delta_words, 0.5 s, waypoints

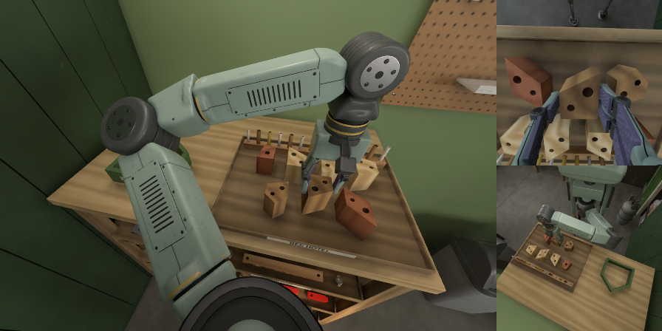R 163 327 270, 1 100 -1, -98 1 20, 55. Base. Head 2 45. Camera 450, 0 70 71, 100 0 0

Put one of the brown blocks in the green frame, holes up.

R left 94 up 63 away 25 ccw 33 close 10
